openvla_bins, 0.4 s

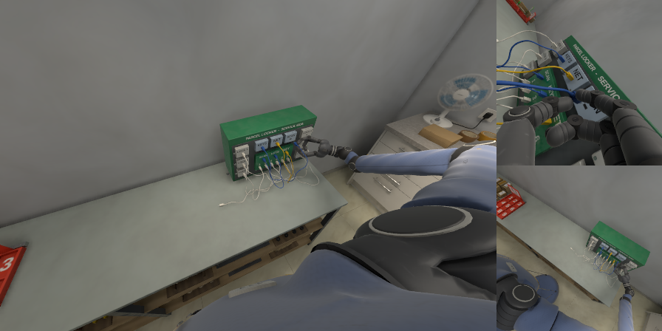R 307 -133 1005, -95 -24 21, 20 -96 -21, 0, tips 0 -22 168, 15 3 171, -15 -25 119. Base. Head -24 47. Camera 927, -1 -68 -73

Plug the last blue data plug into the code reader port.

126 125 131 128 128 128 1 128 128 128 128 128 128 128 128 128 128 128 128 128 128
